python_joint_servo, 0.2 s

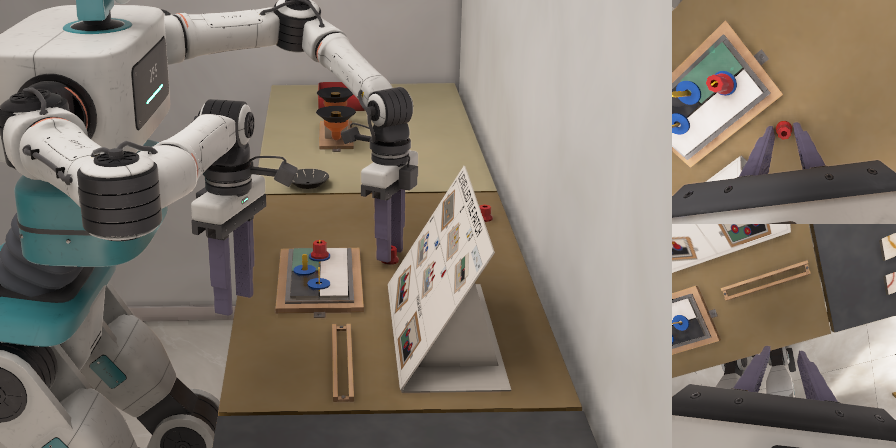R joints 94 58 -94 139 -89 88 -79, 295 -198 112, 0 0 -100, -33 -95 0, 51. L joints 92 35 -108 90 -89 73 31, 500 182 22, 0 0 -100, 40 91 0, 36. Torso joints 271. Base. Camera 577 -1612 822, -9 92 -39, 100 9 -1
right.servo_j([1.640, 1.006, -1.633, 2.434, -1.547, 1.540, -1.384])
right.gripper.move(0.051)
left.servo_j([1.600, 0.611, -1.889, 1.567, -1.548, 1.267, 0.533])
left.gripper.move(0.036)
torso.move(0.271)
base.move(0.000, 0.000, 0.000)

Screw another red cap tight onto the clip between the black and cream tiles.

left.servo_j([1.600, 0.612, -1.888, 1.567, -1.548, 1.267, 0.532])
left.gripper.move(0.015)
